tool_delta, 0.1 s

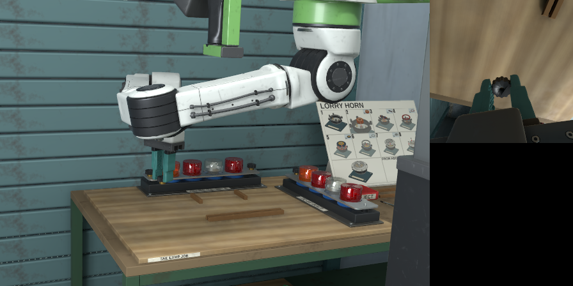R -114 388 1478, -1 100 0, 79 1 -62, 26. Base. Camera 511, 1 20 98, 100 -5 0

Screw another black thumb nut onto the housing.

R537541500499501482489 B500500500
